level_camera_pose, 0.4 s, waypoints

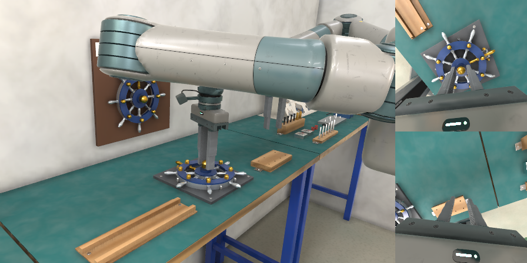R 288 295 1089, 0 100 0, 95 0 33, 40. L 40 352 844, 0 100 0, -51 0 86, 34. Base. Camera 1186, 1 29 96, 100 -4 0
R572574522500600500595500533040 L510588461500600500449500586034 B500500500

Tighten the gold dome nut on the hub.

L510588461500600500464500593000
